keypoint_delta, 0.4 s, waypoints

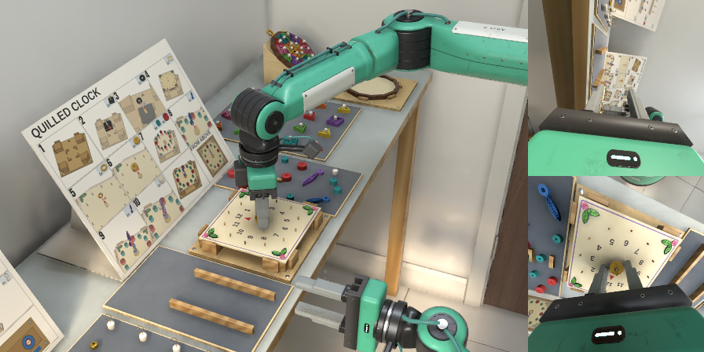R -22 720 960, 0 100 0, 10 0 -100, 33. L 43 709 735, -91 -1 41, 0 -100 -1, 44. Base. Camera 768, -1 55 83, 100 3 0

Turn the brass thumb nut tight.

R500499500481500495520500506 L500500500500500500500500500 B500500500
